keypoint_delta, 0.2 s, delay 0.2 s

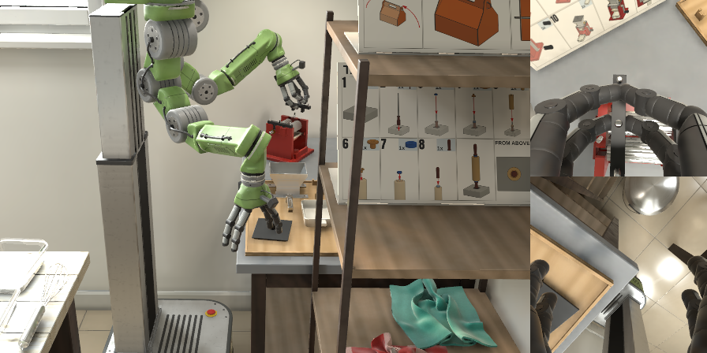R -20 782 1418, 0 100 0, -76 0 -65, 126, tips 18 -74 147, 18 74 147, -18 74 147, -18 -74 147. L 143 664 2208, 49 84 -22, -50 7 -86, 0, tips 18 6 140, 18 -4 140, -18 -11 145, -18 12 145. Base. Camera 869, 1 40 92, 100 -2 0

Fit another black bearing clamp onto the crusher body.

R500500500i500500500m500500500r500500500 L493506547492499487493502486t500494497i500510495m500525487r500474487 B500500500
